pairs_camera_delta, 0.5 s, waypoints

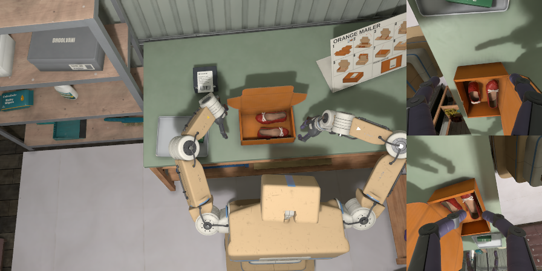R 432 -18 1726, -27 19 94, -32 91 -27, 26, tips 0 -21 146, 0 21 147. L 104 -59 1798, 33 31 89, 4 -95 31, 120, tips 0 69 146, 0 -68 147. Base. Camera 2620, -9 -32 -94

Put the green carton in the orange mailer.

R: position x=+0 y=+0 z=+0 thumb thumb_x=+0 thumb_y=+0 thumb_z=+0 index index_x=+0 index_y=+0 index_z=+0 | L: position x=-166 y=+8 z=+2 rotation rx=+0.8 ry=+1.9 rz=+7.2 grip=+1 thumb thumb_x=+0 thumb_y=+0 thumb_z=+0 index index_x=+0 index_y=+0 index_z=+0 | base forward=+0 left=+0 turn_left=+0.0
